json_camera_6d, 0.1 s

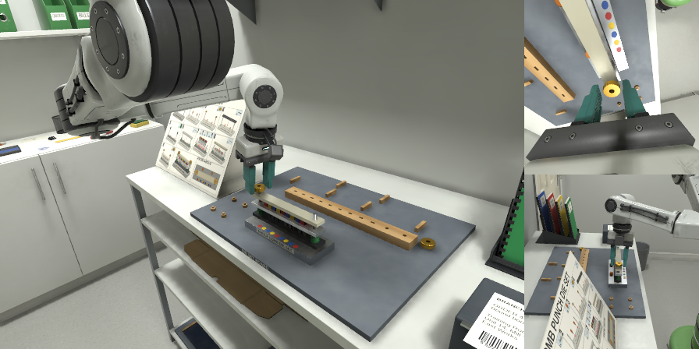R -8 23 761, -3 84 54, -86 26 -44, 37. Base. Camera 443, -7 -91 -40
{"arm": {"position": [-0.008, 0.023, 0.761], "rotation": [0.513, 0.477, -0.714, -0.858, 0.260, -0.443], "gripper": 0.037}, "base": [0.000, 0.000, 0.000]}

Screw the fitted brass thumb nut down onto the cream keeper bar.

{"arm": {"position": [-0.008, 0.024, 0.761], "rotation": [0.512, 0.361, -0.779, -0.858, 0.262, -0.442], "gripper": 0.037}, "base": [0.000, 0.000, 0.000]}
